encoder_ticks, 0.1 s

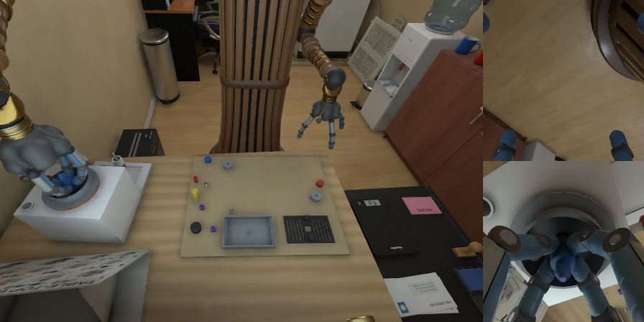R joints 67 90 -108 85 92 -72 -87, 683 -552 984, 0 0 -100, -27 96 0, 21, tips 0 -21 178, 20 -1 178, 1 20 178, -21 1 178. L joints 0 -46 9 137 0 -91 95, 201 322 751, 0 11 -99, 20 -97 -10, 195, tips 0 110 179, 110 0 179, 0 -110 179, -110 0 179. Torso joints 422. Base. Camera 1036 -111 1492, -65 4 -76, 1 100 4
2806,3078,825,3021,3094,1223,1054,21,0,-21,178,20,-1,178,1,20,178,-21,1,178,2052,1527,2146,3612,2050,1008,3134,195,0,110,179,110,0,179,0,-110,179,-110,0,179,422,0,0,2048

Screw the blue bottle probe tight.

2804,3080,818,3019,3098,1230,1315,7,0,-3,168,-6,1,161,-1,-7,161,6,0,161,2052,1528,2146,3608,2050,1012,3134,195,0,110,179,110,0,179,0,-110,179,-110,0,179,425,0,0,2048
